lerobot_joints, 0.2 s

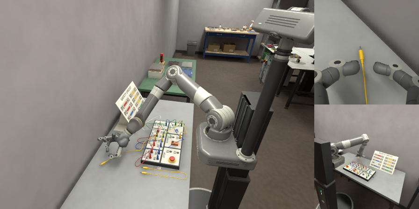R joints 48 66 46 110 -13 -12 30, 716 41 927, 62 43 -66, 66 -74 14, 22, tips 0 -24 158, 30 121 160, 0 22 160, -30 124 157. Torso joints 875. Base. Camera 303 886 1844, 10 -85 -51, -99 -13 2
{"j1.pos": 47.7, "j2.pos": 66.4, "j3.pos": 46.4, "j4.pos": 109.9, "j5.pos": -12.8, "j6.pos": -12.2, "j7.pos": 30.0, "grip.pos": 15, "thumb_x.pos": 0.0, "thumb_y.pos": -24.0, "thumb_z.pos": 157.5, "index_x.pos": 30.3, "index_y.pos": 121.4, "index_z.pos": 159.9, "middle_x.pos": 0.0, "middle_y.pos": 21.8, "middle_z.pos": 159.9, "ring_x.pos": -30.3, "ring_y.pos": 124.4, "ring_z.pos": 157.2, "t1.pos": 874.6, "forward.pos": 0.0, "left.pos": 0.0, "turn_left.pos": 0.0}

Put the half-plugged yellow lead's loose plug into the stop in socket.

{"j1.pos": 49.9, "j2.pos": 72.7, "j3.pos": 48.0, "j4.pos": 109.1, "j5.pos": -14.9, "j6.pos": -16.1, "j7.pos": 28.4, "grip.pos": 15, "thumb_x.pos": 0.0, "thumb_y.pos": -23.9, "thumb_z.pos": 157.6, "index_x.pos": 30.3, "index_y.pos": 125.3, "index_z.pos": 156.1, "middle_x.pos": 0.0, "middle_y.pos": 21.6, "middle_z.pos": 159.5, "ring_x.pos": -30.3, "ring_y.pos": 124.6, "ring_z.pos": 157.5, "t1.pos": 874.7, "forward.pos": 0.0, "left.pos": 0.0, "turn_left.pos": 0.0}
